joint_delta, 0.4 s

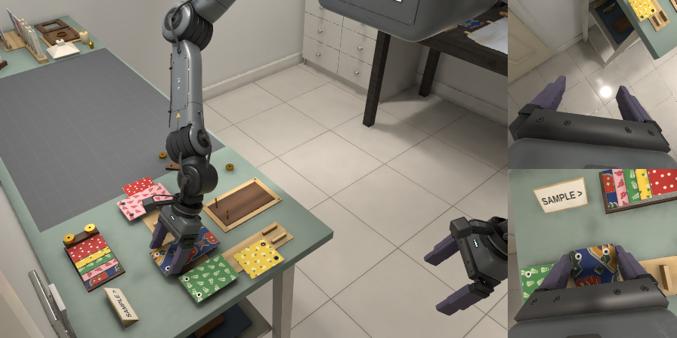R joints 45 26 -96 74 -15 -46 -74, 519 -123 32, 52 0 -85, 1 -100 0, 81. L joints -43 100 -39 129 17 -15 -132, 199 347 173, 36 -32 -88, -69 -73 -1, 94. Torso joints 638. Base. Camera 730 524 830, -45 -62 -64, -80 60 -2

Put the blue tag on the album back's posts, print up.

R510551531608446446524492 L500500500500500500500500 B500500500
